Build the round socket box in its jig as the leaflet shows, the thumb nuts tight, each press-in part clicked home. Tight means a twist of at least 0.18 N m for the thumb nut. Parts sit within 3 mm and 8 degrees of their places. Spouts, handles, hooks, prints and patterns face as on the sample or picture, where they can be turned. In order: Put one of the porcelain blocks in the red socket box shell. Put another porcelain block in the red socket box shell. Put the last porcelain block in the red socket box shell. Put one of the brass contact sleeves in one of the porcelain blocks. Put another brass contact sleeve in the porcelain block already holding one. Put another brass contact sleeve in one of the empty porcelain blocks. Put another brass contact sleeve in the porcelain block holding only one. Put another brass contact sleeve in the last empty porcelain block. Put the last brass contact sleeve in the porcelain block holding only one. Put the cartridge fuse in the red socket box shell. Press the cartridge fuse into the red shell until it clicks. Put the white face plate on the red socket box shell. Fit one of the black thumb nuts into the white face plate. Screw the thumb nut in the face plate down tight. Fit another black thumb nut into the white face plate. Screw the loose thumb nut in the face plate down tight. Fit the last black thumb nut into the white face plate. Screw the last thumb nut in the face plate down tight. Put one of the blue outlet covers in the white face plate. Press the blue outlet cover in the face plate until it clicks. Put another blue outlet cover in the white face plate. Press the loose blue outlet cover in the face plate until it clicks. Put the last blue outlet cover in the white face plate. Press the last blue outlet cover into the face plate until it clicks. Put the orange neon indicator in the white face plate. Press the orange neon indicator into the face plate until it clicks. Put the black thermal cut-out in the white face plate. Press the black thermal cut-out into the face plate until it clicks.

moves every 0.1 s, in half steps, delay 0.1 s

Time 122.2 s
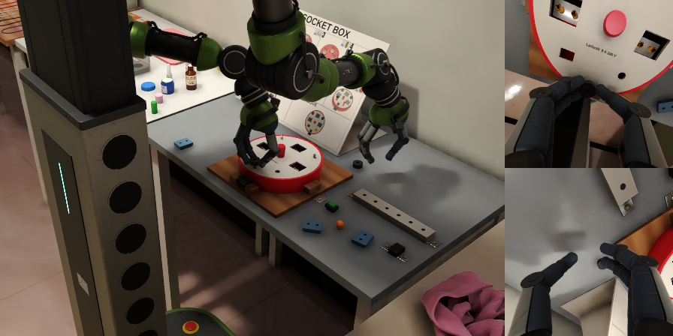C534 R573691559493600499402493484033t500475646i512524646m488524646e508605494 L499688550494600505581507442016t500517645i512485647m488483647e406606566

hold
L501504498
L498504499
L498504499i500508497m500508497
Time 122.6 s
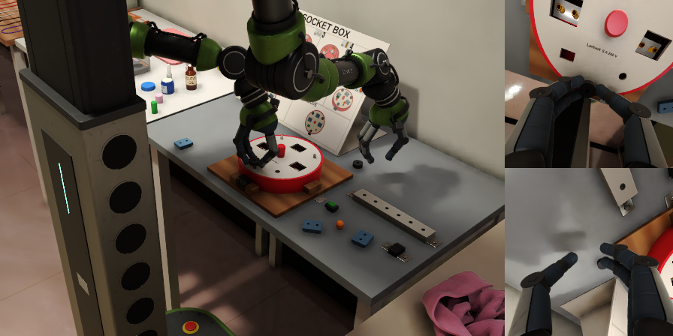C534 R573691559493600499402493484033t500475646i512524646m488524646e508605494 L499689550495600505581507442016t500517645i512485647m488483647e406606566

L496504499
L496504499501500498500
L498504499
L498504499499500497500
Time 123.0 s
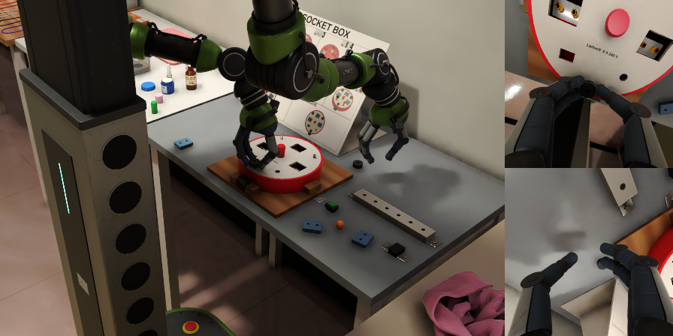C534 R573691559493600499402493484033t500475646i512524646m488524646e508605494 L499690550495600505581507442016t500517645i512485647m488483647e406606566

L498504499499500497500
L498506499499500496500
L498506499
L498506499499500497500
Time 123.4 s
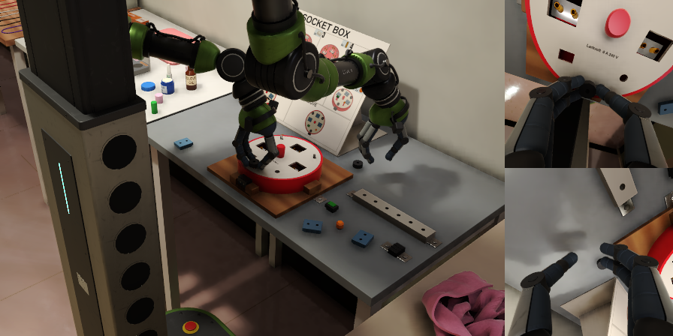C534 R573691559493600499402493484033t500475646i512524646m488524646e508605494 L499690550497600504581505442016t500517645i512485647m488483646e405605566

L498504499499500497500
L498502499499500497500
hold
L498504499499500497500
